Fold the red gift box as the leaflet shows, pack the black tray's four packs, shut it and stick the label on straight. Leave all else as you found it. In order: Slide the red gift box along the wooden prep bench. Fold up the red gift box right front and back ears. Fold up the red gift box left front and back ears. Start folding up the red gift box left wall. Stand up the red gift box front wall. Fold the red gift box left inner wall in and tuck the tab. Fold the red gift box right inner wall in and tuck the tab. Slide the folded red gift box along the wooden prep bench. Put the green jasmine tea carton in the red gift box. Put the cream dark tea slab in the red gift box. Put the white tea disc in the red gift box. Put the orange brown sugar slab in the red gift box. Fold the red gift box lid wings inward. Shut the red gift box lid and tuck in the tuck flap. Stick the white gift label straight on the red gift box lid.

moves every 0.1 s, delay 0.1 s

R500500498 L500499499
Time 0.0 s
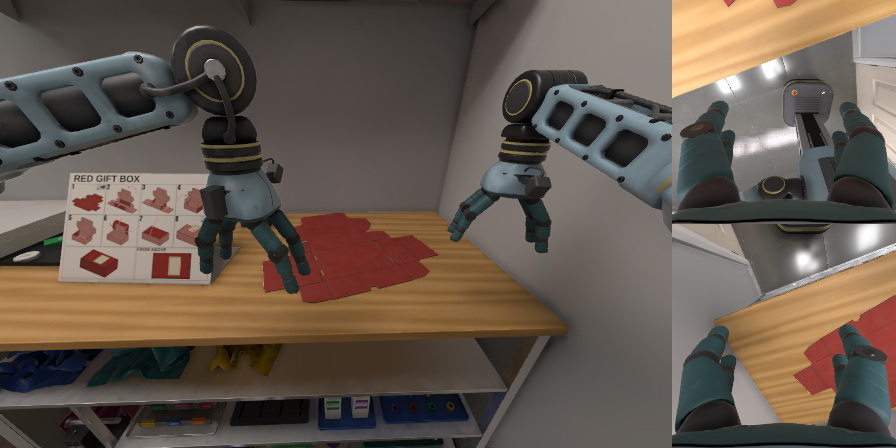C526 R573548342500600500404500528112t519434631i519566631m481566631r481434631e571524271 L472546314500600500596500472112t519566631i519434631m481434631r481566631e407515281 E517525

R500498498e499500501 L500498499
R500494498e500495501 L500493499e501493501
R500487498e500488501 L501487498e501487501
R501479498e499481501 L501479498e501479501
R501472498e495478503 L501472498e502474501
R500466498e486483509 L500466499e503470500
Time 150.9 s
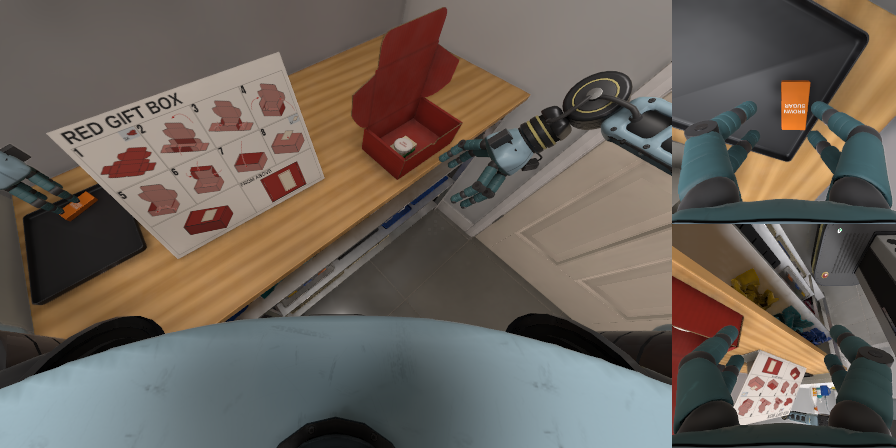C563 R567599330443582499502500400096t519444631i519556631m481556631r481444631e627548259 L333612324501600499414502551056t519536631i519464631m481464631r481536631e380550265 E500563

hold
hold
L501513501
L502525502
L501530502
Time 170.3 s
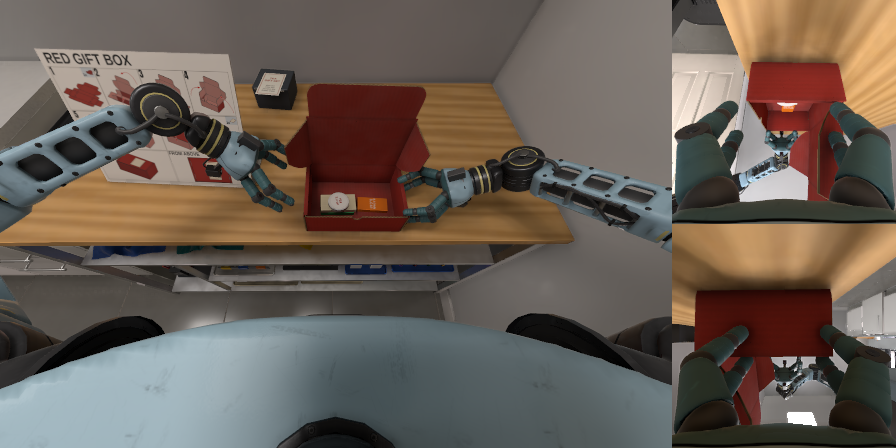C563 R544612326411546498502500400074t519455631i519545631m481545631r481455631e625556264 L475595324564577503495500600096t518556631i519444631m481444631r481561630e383556271 E500563

L540495499500490499500r500492502
L537496508500490499500
Ri500499500 L533497514500491499500r500493501
L526497519500492500500r500494501
Rr500499500 L520497522500493500500
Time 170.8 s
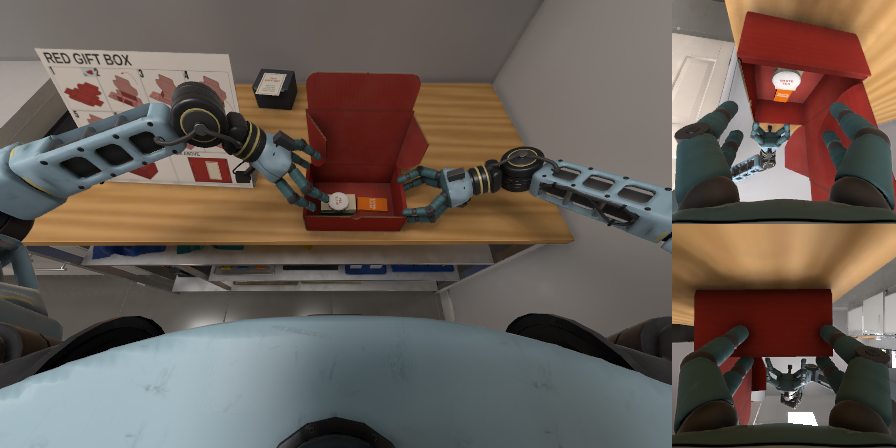C563 R543612326411546499501500400074t519455631i519545631m481545631r481455631e625556264 L490593326563577512481500598096t518556631i519444631m481444631r481553632e389557280 E500563

L514498523501495500500r500499500
L509499522r500502500
L505500519501498500500r500503500
L502500513r500505499
L499499498500500500500r500506499
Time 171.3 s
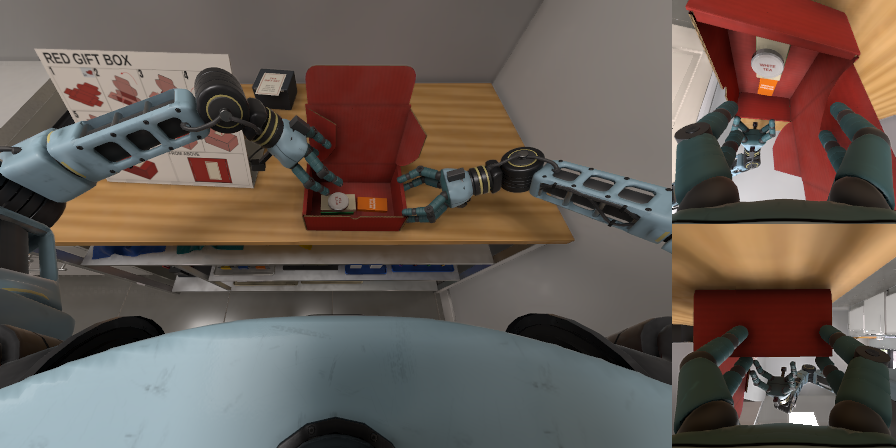C563 R543612326411546499501500400074t519455631i519545631m481545631r481455631e625556264 L495593334562577516475500597096t518556631i519444631m481444631r481550632e395558287 E500563

L494499483500502500500r500508499
Rm500500501 L486500472500505500500r500508499
Rt500501501 L478501469500508500500
Rr500499501 L470501474500511500500r500505498
L464501482500512500500
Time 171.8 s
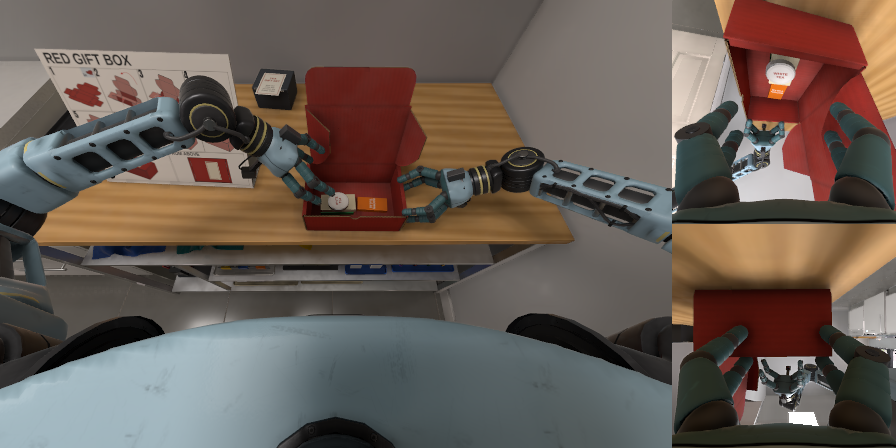C563 R543612326411546499501500400074t519455631i519545631m481545631r481455631e625556264 L490593327563577513481499598096t518556631i519444631m481444631r481557631e391558282 E500563

L459503494499513500500
Ri500498500r500501500 L458503503499513500500
Rt500504500i500493500m500494500r500507500 L468503505r500498501
Rt500508500i500486500m500488500r500513500 L483501503500505500500r500497501
Rt500510499i500485499m500484499r500516499 L494500501500502500500
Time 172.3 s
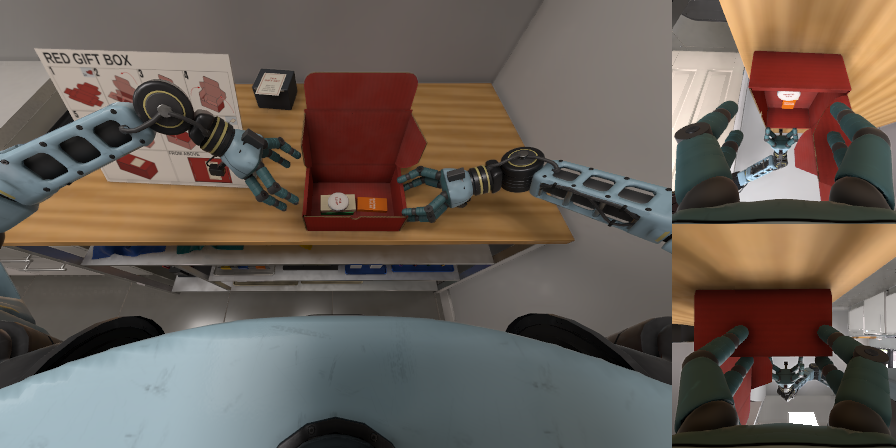C563 R543612326411546499501500400072t519455632i519543631m481545632r481456631e625556264 L476593325564576503496500600096t518556631i519444631m481444631r481559630e384557272 E500563

Rt500507499i500491499m500487499r500513499
Rt500501500i500501500m500492500r500507500
Rt500497500i500506501m500495500r500505500
Rt500495500i500509501m500497500r500503500 L500490507501500501500t500488500i500512500m500512500r500487500e502494505
Ri500508500m500498500r500502500 L498471519503500502500
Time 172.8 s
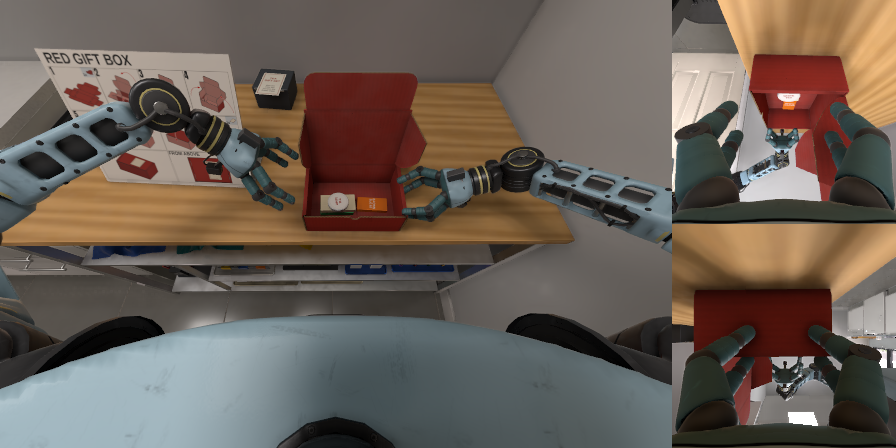C563 R543612326411546499501500400056t519462631i519534631m481543631r481456631e625556264 L474593325564576502498500600095t518556631i519444631m481444631r481556631e383557272 E500563

Rt500496500i500508500m500498500r500502500 L496452531506501504500t500489500i500511500m500512500r500488500
Ri500507500m500498500r500501500 L496442537507501504500t500489500i500511500m500511500r500488500
Rm500498500 L496438540507501505500t500488500i500511500m500512500r500488500
Ri500503500m500499500 L496439541507500505500t500489500i500511500m500512500r500488500
L498443545507500506500t500497500i500506500m500506500r500494500
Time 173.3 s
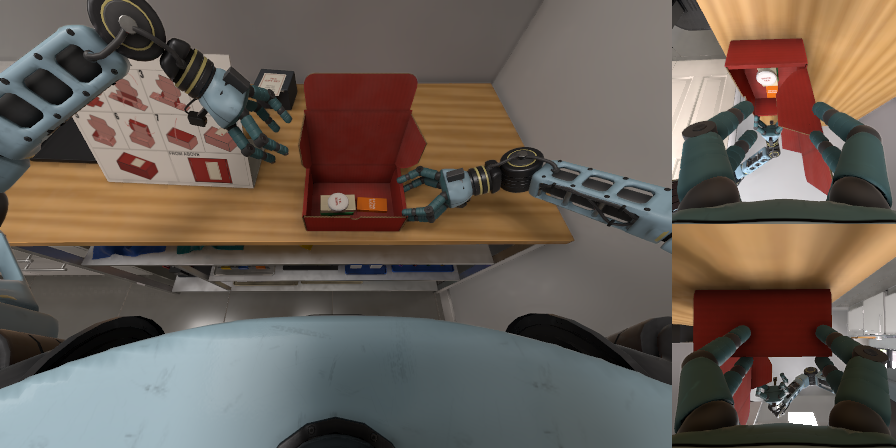C563 R543612326411546499501500400068t519457631i519541631m481544631r481455631e625556264 L472574339560580507499492600057t518535631i519462631m481462631r481537631e388551280 E500563

Ri500502500r500501500 L500453552507500507500t500487497i500521496m500521496r500479496
Rt500498500 L506464559506499509500t500495499i500506499m500506499r500494499
L514476564505498511500t500488498i500518496m500518496r500482496
L529485555504497514500t500505501i500493501m500493501r500508501
L548493536503497516500
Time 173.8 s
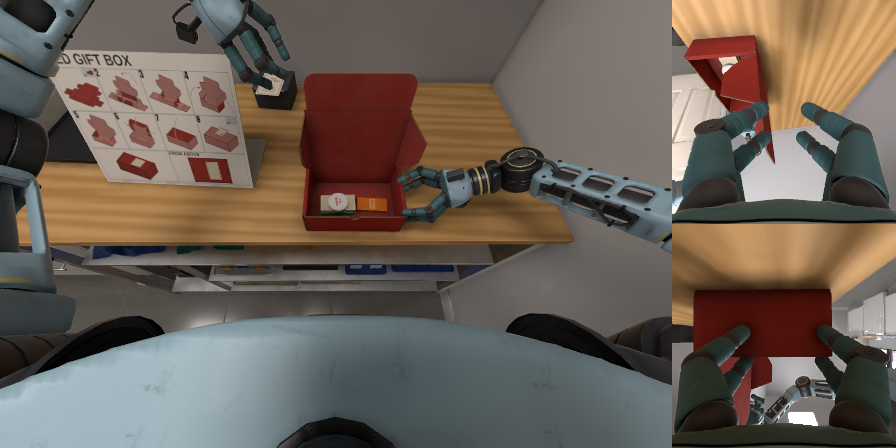C563 R543612326411546499501500400070t519457631i519542631m481545631r481455631e625556264 L473557362550585513500485599028t518523630i519479629m481480629r481520629e404541295 E500563

L564497517503497517500i500490502r500511502
L573500505502496517500
Ri500501500 L567501495501496517500
L551501486499497516500
L531501471497498514500
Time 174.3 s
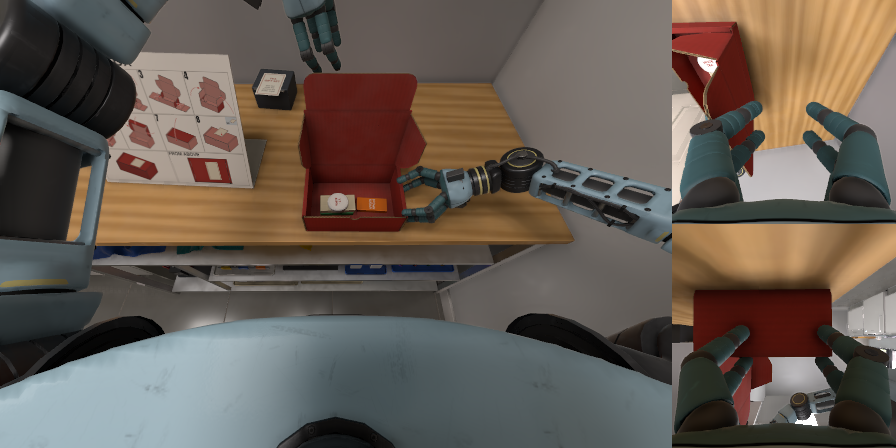C563 R543612325411546499501500400071t519456631i519543631m481545631r481455631e624556264 L498556368528595515500484599045t518531631i519470631m481470631r481530631e434531304 E500563

L514500454494499509500
L503504442491499505500
L498508438488500502500e473503499
L497515444486500501500i500499500
L498521455486500500500
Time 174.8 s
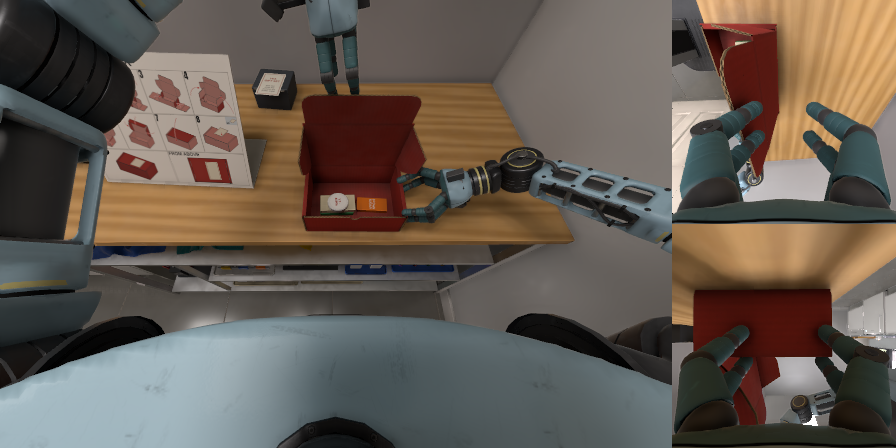C563 R543612326411546499501500400071t519456631i519543631m481545631r481455631e625556264 L504557348518598505500495600044t518531631i519470631m481469631r481531631e436528304 E500563

L499527467487500502500i500497500
Ri500502500m500501500r500499500 L500532476488501506500i500494501
L501537485490501509500i500491501
L501538493492501511500i500489502
Ri500502501m500500501 L500538502488502510500i500488502
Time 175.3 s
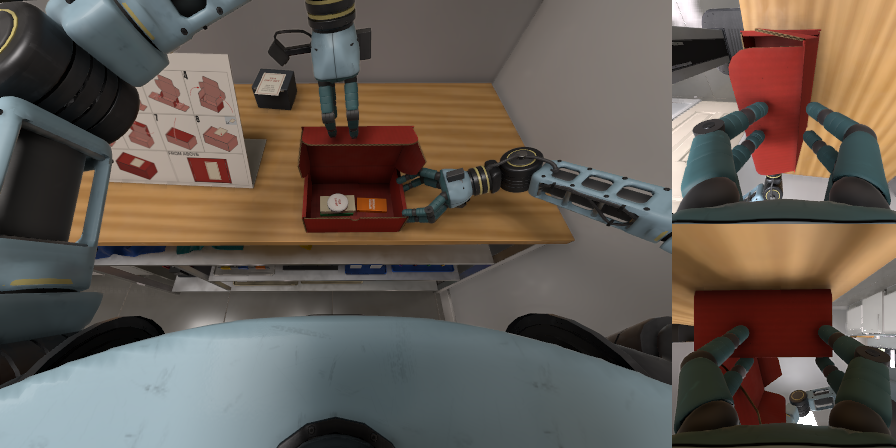C563 R543612325411546498502500400072t519456631i519544631m481545631r481456631e624556264 L504567337512599490500510599039t518531631i519476629m481470631r481531631e433533305 E500563

Ri500503501 L500537510481501506500i500488502
Rr500498500 L500531512480501503500
L500521509486500501500
Ri500503500 Li500497501
Ri500503500
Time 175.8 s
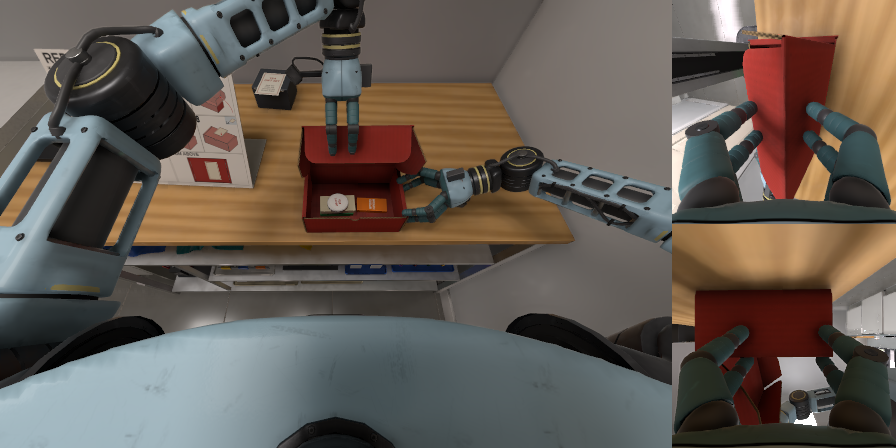C563 R543612326411546498502500400072t519456631i519544631m481545631r481456631e624556264 L504580339503594467500533594051t518531631i519464631m481468631r481531631e445539306 E500563

Rr500497500 L499503500t500498500i500503500m500504500r500496500
Lt500494499i500511498m500509499r500491498
R500503499r500497500 L499503500500500500500
R501498498i500504499 L499502498499499500500
R506492496 L500502496498499500500i500505499r500493499
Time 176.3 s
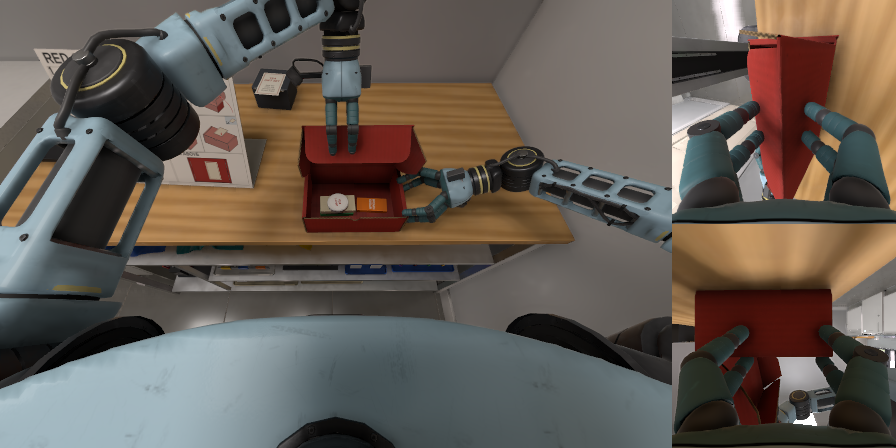C563 R543612326411546498502500400072t519456631i519544631m481545631r481456631e624556264 L504580339503594466500534594045t518528630i519467631m481470630r481528630e446539306 E500563

R522487489500500496500i500501500r500497500 L500501496498499500500t500498500i500503500m500505500r500495500
R536482486500500494500i500498500 Lt500499500i500501500m500503500r500497500
R529472501500500492500r500499499 Lt500500501i500499500m500502500r500499500
R509464519500500492500r500501499 L499501497t500501500
R483473515500500493500r500502500 Li500499500m500502500r500499500
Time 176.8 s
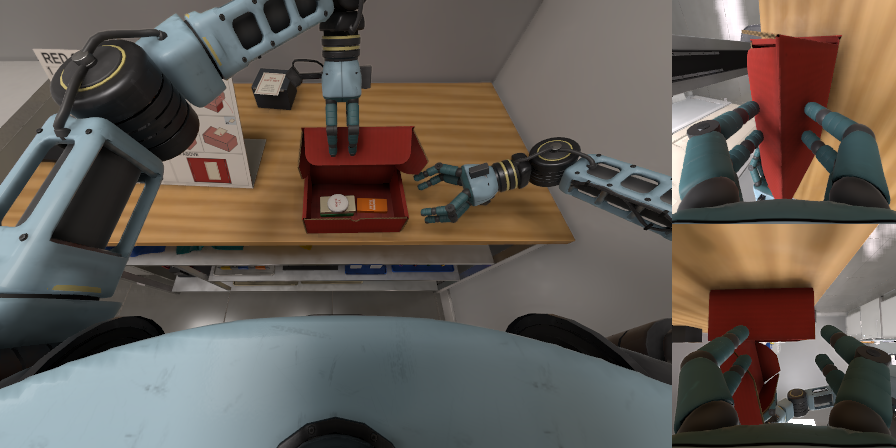C563 R552605324415552499501500400074t519456631i519546631m481545632r481453631e627552257 L504580338504593465499535594047t518529631i519466631m481468631r481529631e446540306 E500563

R467488499 Lm500502500r500499500
R468499488 Lm500502500
R478503489501500500500 L499502498i500502500m500503499e500497499
R489507494501499502500e499500505 L499504494505499500500m500504499e490493500
R497513498500500505500 L499506489510500500500i500503500m500505499r500498500e479491499
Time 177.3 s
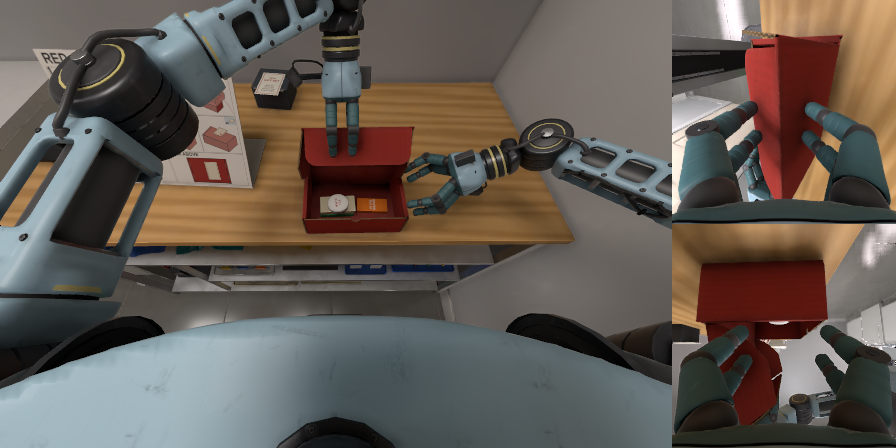C563 R543601324417556499501500400074t519456631i519546631m481545632r481454631e626552260 L504580338504593464499536593048t518529630i519465631m481467631r481529631e446539306 E500563

R501520502500500507500 L499509483516500500500t500498500i500504500m500507499r500497500e468492498
R503526504500500509500r500501500 L499512478520500500500
R503527503500500507500 L499515475524500499500t500499500i500503500m500505500
R502525501 L499517476524500499500i500502500m500504500r500498500
R501516500 L499513482517500499500t500500501i500501500m500503500r500499500
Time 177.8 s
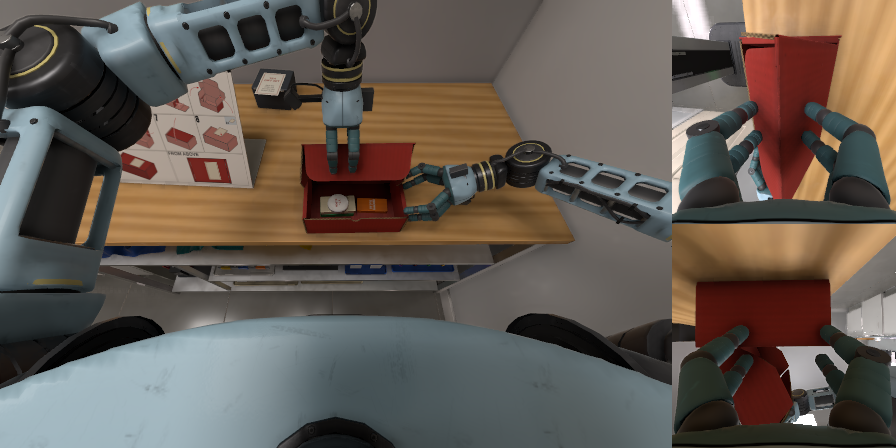C563 R543610325412547498502500400074t519456631i519546631m481545632r481455631e625554263 L504584331503599490498510599047t518529630i519466631m481468631r481529631e434535305 E500563

L499510488509500499500i500499500r500499500
Rm500500499 Lt500498500i500504500m500505500r500496500
L499503500m500504500
Li500504500r500497500
Lt500499500i500502500m500503500
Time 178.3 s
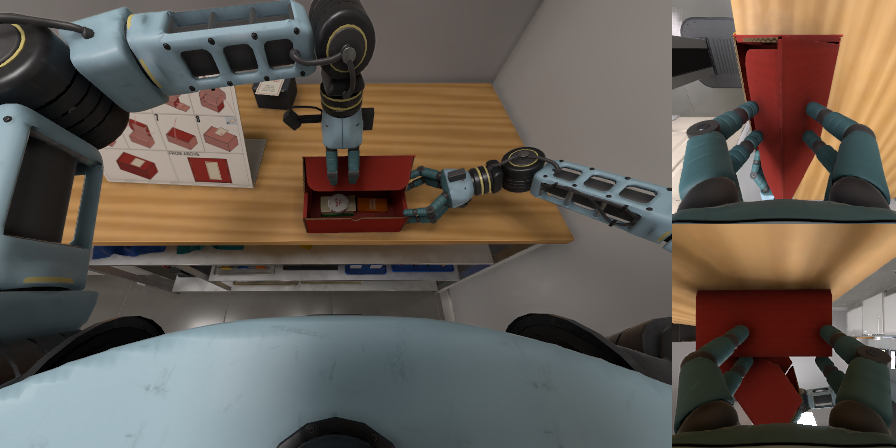C563 R543612326411546499502501400074t519456631i519546631m481545631r481455631e625556264 L504586328504600502498498600048t518530631i519466631m481468631r481530631e429534305 E500563

R500505499499500499500 Li500501500m500502500r500498500
L499504499502500500500r500499500
L499510493509500500500m500502500
L499517486518500501500t501500500i500501500m500501500
Rm500501501r500500501 L499524482526500501500
L499529480530500501500i500500499r500501500
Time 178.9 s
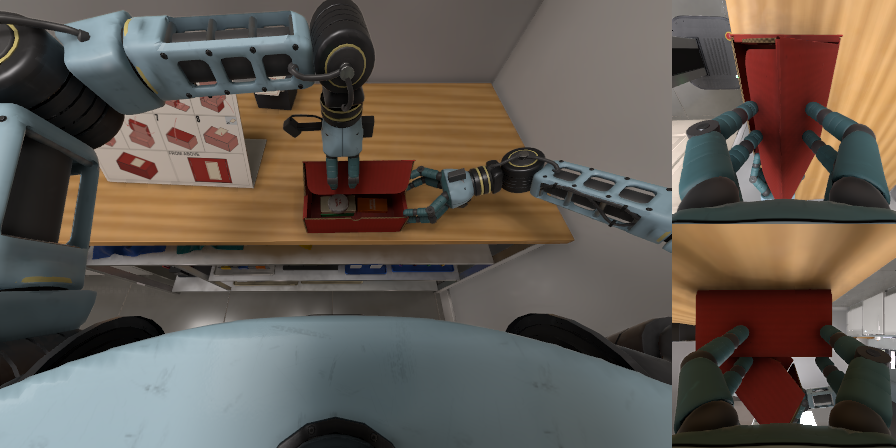C563 R543612326411546499502501400074t519456631i519546631m481545631r481455631e625556264 L504588327504600508498492600048t518530631i519466631m481468631r481530631e428534304 E500563

L499532482531500500500t500501500
L499530485528500499500t499500500i500502500m500503500r501500500
Rr500501500 L499521491519501499500t500499500i500505500m500505500r500498500
R500505500 L499512496t500497500i500508500m500509499r500495500
hold
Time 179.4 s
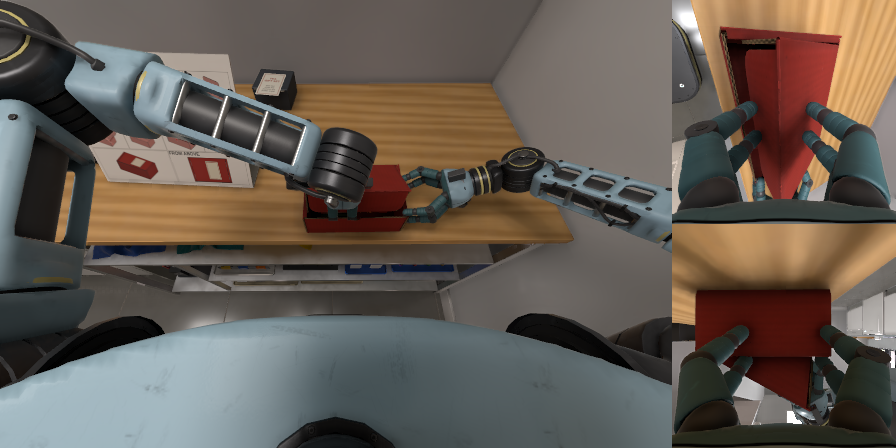C563 R543612326411546499502501400074t519456631i519546631m481544631r481454631e624556265 L504598321502588547498453588049t518530631i519465631m481467631r481529631e430532305 E500563

Rm500502500r500501500 Li500504499m500506499r500496499
Lt500498500i500502500m500504500r500497500
Lt500499500i500501500m500502500r500498500
L500504498493499501500r500499500
L501506494481498501500i500501500m500501500
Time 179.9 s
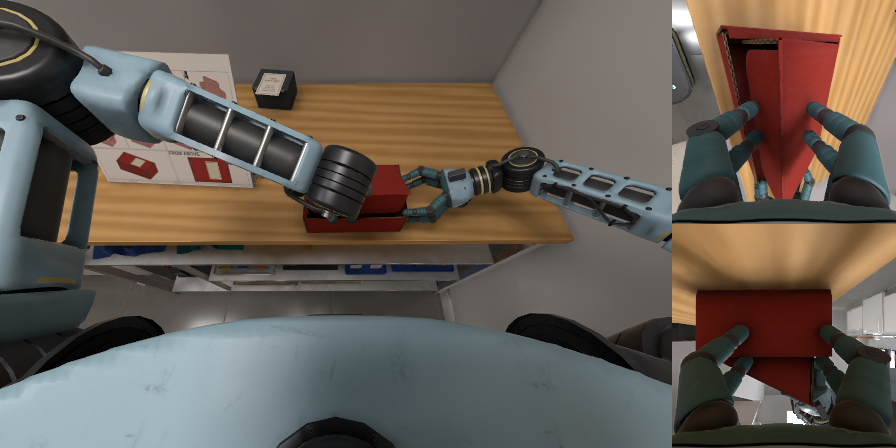C563 R544612326411546499502501400074t519456631i519546631m481545631r481455631e624556265 L504600320503586551499449586048t519531631i519466631m481468631r481530631e430532305 E500563

L501508490469498501500t500499500
L501508488461499500500t500496499i500505499m500507499r500494499
L501509489459500499500t500492499i500508499m500510499r500490499
L501510490460500499500
L501512491467501499500i500505499m500506499r500487498
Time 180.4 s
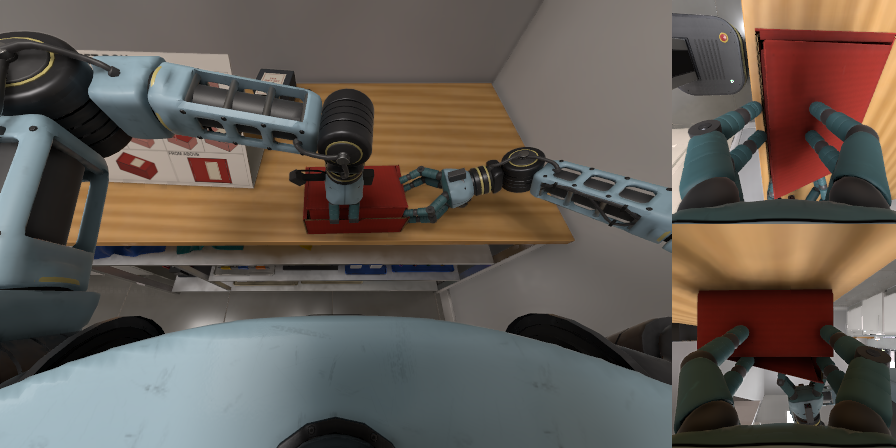C563 R544612325411546499502501400074t519456631i519546631m481546631r481456631e625556264 L505602316501599510497490599048t519535631i519471630m481474631r481534631e429537305 E500563

L500516492475501499500t500488498i500505499m500505498r500484497
Rm500499500 L500519492483501499500t500485498i500505499m500505498r500481497
Rr500499501 Lt500484499i500505499m500504499r500479497
R500500500500500500500 L500500500500500500500t500484499i500505499m500504499r500479497
Rr500498500 L500500499501500500500t500487499i500499500m500500501r500483498
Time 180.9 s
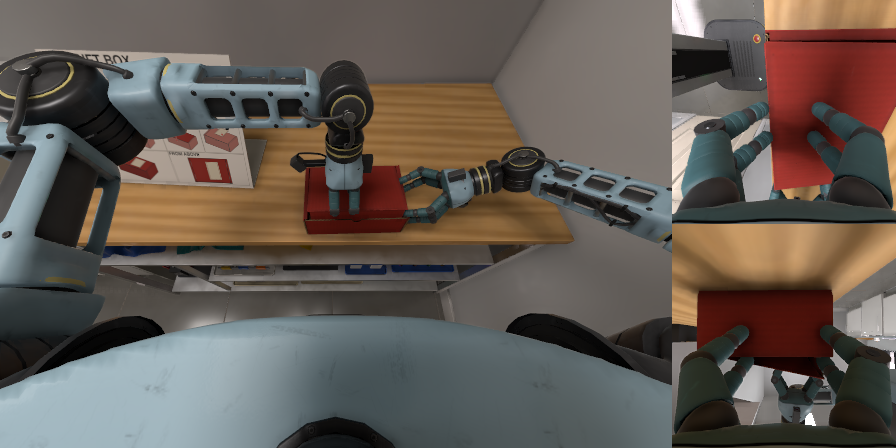C563 R544612326412547499502501400074t519456631i519546631m481546631r481456631e625556264 L505601316502600491497509600043t519536630i519477629m481479629r481536630e429541306 E500563

Rm500499500r500498500 Lt500490500i500496501m500497501r500488499
Lt500493500i500499501m500501501r500493500
Rr500498500 Li500501500m500502500r500495500
Lt500494500
Lt500494500i500503500m500503500r500496500
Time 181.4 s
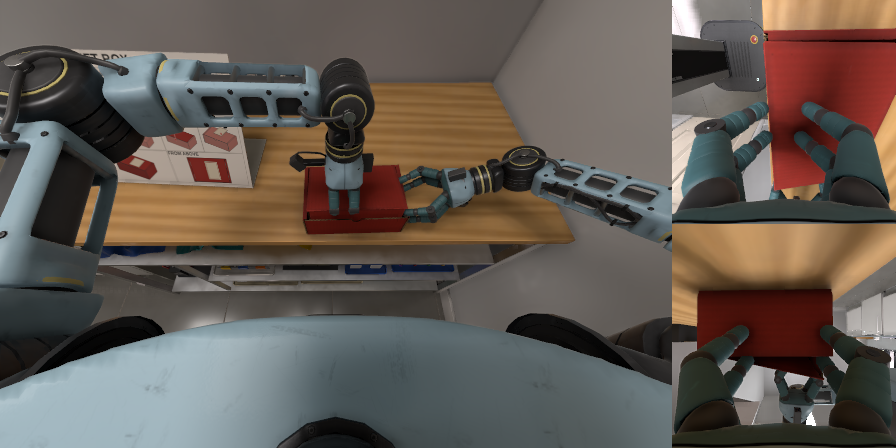C563 R543611325411546498502501400074t519456631i519546631m481546631r481456631e624555264 L504600316501600493497507600033t519526630i519476630m481479630r481520629e429540305 E500563

Rr500497500
Li500501500r500499500
Li500499501m500501500r500501501
R501501500 L500502499501500500500i500498501r500502501
R503500500500499500500m500499500 L502498499506499500500t500496500m500499500r500503501
R505499500500498499500r500496499 L504494501510499500500i500498500
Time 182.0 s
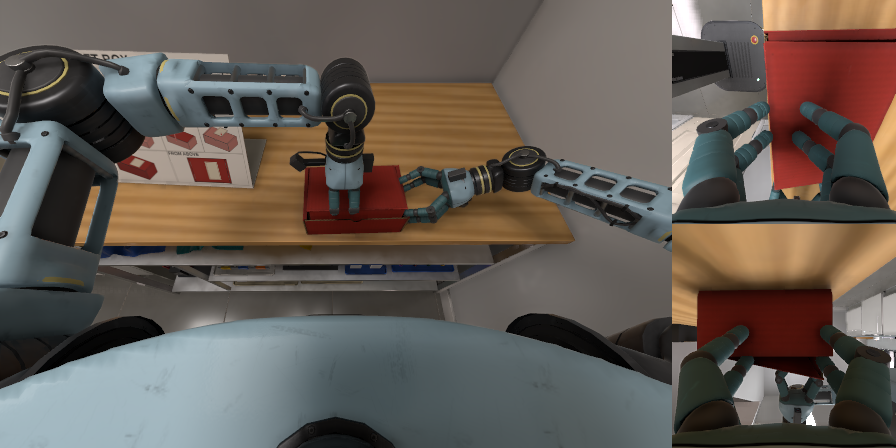C563 R544612325411546498502501400074t519456631i519546631m481545631r481456631e625555264 L505600316501600493497507600030t519523630i519477630m481479630r481517629e429540305 E500563

R508497500 L504494509509499500500
R510496500 L502498514t500509500i500493500m500490501r500512501
R512494500500500500500m500500501 L500506513t500510501i500493501m500488501r500512501
R511493500r500501500 L499513507m500489501
Rm500501500r500502500 L498519501m500493500
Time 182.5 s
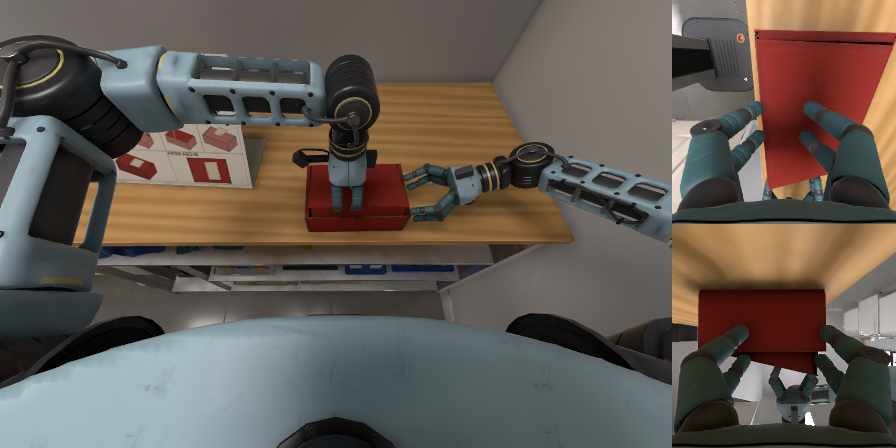C563 R547610326412547497504500400074t519456631i519546631m481544631r481452631e625555263 L506599319501600502496498600044t519529631i519469631m481469631r481528631e430538305 E500563

Rr500503500 L499521499t500501500
L499520498m500499500
R500500499 L499517498i500503499m500501500
L499514498i500504499m500504500
L499511499500500500500m500504500
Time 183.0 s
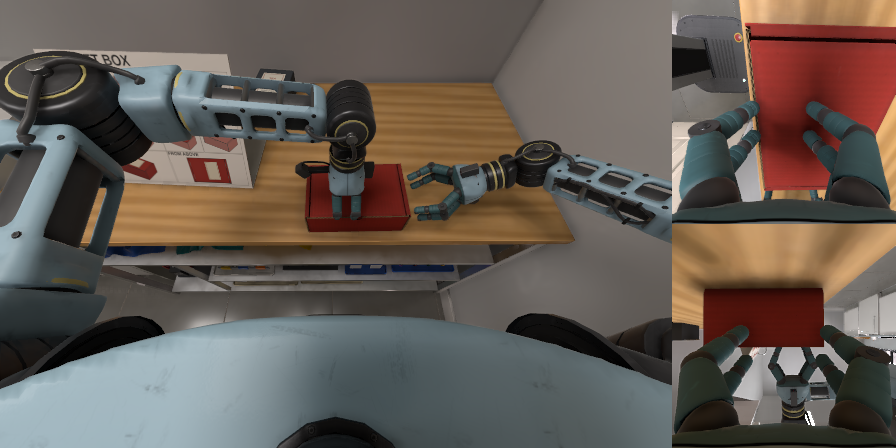C563 R549609326412547497504500400074t519456631i519546631m481545631r481455631e625554262 L506606320500600502496498600048t519531631i519467631m481465631r481531631e430542305 E500563

Lm500504500
Lm500504500
Li500501501
Lm500504500
hold
Lt500499500m500505500
Li500502501
R499500501 Li500502502m500505500
R499500502 Lt500498500m500506500r500501501
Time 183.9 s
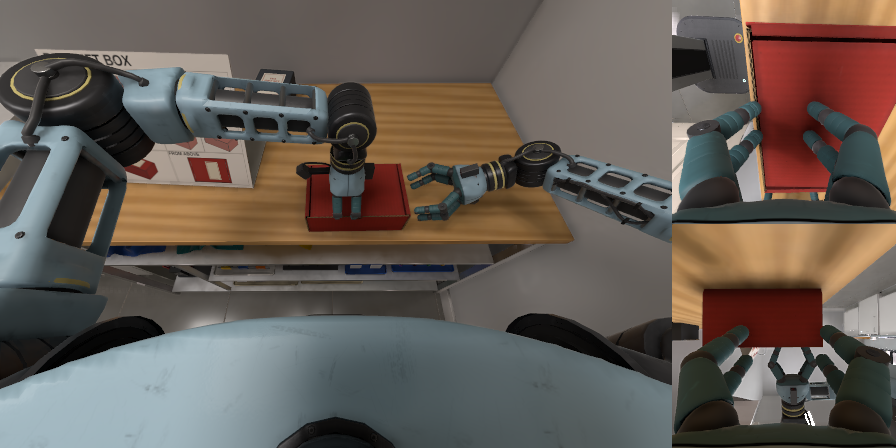C563 R549609326412547497504500400074t519456631i519546631m481545631r481455631e625555263 L506607320500600502496498600047t519532631i519469630m481467631r481531631e431542306 E500563

hold
hold
R499500501
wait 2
R511489495500500499500t500503500i500497500m500498500r500503500 L494489501501500498500t500497500i500503501m500507499r500498500
R523478490500500498500t500512500i500487500m500488500r500513500 L488470502500500497500t500495500i500505500m500506500r500495500
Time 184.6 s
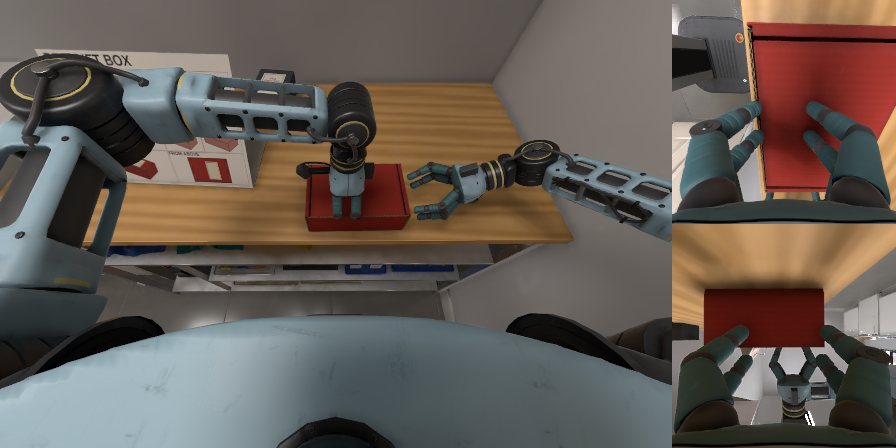C563 R549609327412547497504500400074t519456631i519546631m481545631r481455631e625555263 L506607320500600502496498600045t519531631i519469631m481469631r481531631e431542306 E500563

R532469485t500512500 L473459505500500492500t500495500i500506500m500502500
R534466482500500498500t500512500i500488500m500488500r500513500 L459457505500500488500t500495500i500506499m500498500r500495500
R529470483500500498500t500512500i500488500m500488500r500512500 L448463507499500485500t500499500i500502500m500501500r500499500
R522476488t500501500i500495500m500495500r500504500 L444468509499501485500t500489497i500517495m500519495r500483495
R513486493t500508498i500487497m500487497r500512497 L451475509498501487500t500499500i500501500m500505500r500497500
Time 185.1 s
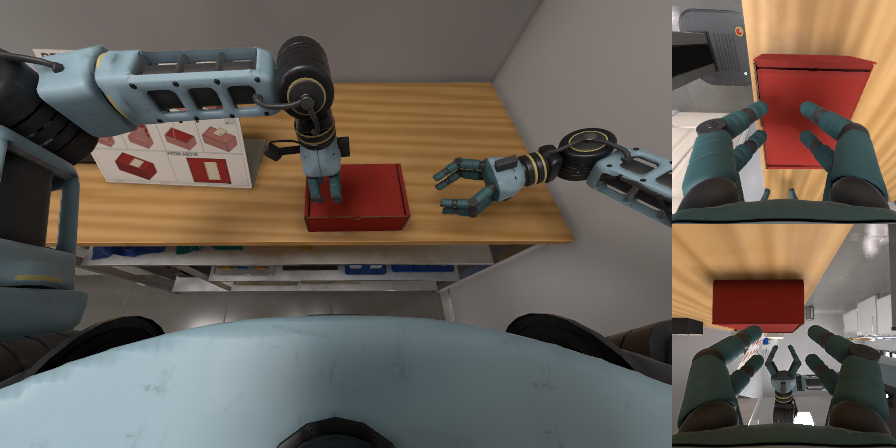C563 R559600321413549498503500400047t519469631i519533631m481533631r481468631e628550251 L497595321510599502496499600033t519524631i519475631m481472631r481526631e414539300 E500563

Rt500504500i500496500m500495500r500504500 L461481507499501489500t500493498i500511497m500510497r500489497
Rt500502500i500498500m500498500r500502500 L476489504499500493500t500504502i500494502m500494502r500505502
Rt500510497i500484495m500484495r500516496 L488494501t500503501
Rt500500501i500499501m500499501r500500501
R500500499t500507499i500490498m500489498r500509498
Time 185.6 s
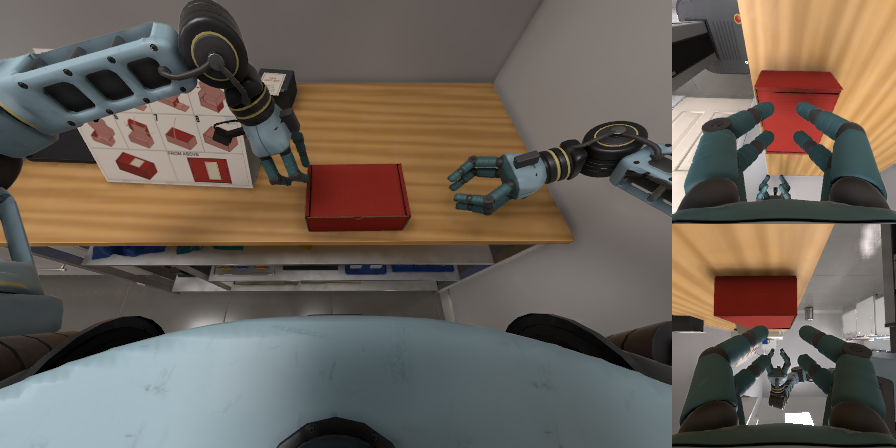C563 R565595319413550497503500400027t519478630i519521630m481521630r481479630e629549248 L481586324527596500496501600025t519521631i519481631m481479630r481520631e398541290 E500563

Rt500496501i500507502m500507502r500493502 Lm500499500r500501500
Rt500497501 Li500499500
Ri500507502
Rr500497501
R499499498
